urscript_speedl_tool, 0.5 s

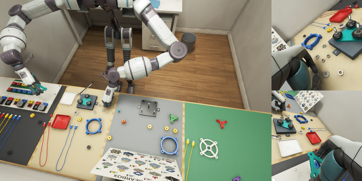R -747 846 559, 0 100 0, 46 0 -89, 68, tips 21 13 153, 30 100 155, 6 101 155. L -239 974 488, 1 100 1, 35 -1 94, 0, tips 24 -42 133, 27 -70 135, 9 -54 80. Base. Camera 984, -4 85 52, 100 4 0

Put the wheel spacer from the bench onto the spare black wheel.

speedl(in_tool([0.000, 0.000, 0.000, 0.00, 0.00, 0.00]), a=5) # right
rq_move(142) # right
set_thumb([0.000, 0.000, 0.000]) # right
set_index([0.000, 0.000, 0.000]) # right
set_middle([0.000, 0.000, 0.000]) # right
speedl(in_tool([0.008, 0.000, -0.136, 0.00, 0.00, 0.05]), a=5) # left
rq_move(255) # left
set_thumb([0.000, 0.000, 0.000]) # left
set_index([0.000, 0.000, 0.000]) # left
set_middle([0.000, -0.002, -0.001]) # left
set_base([0.000, 0.000, 0.000])
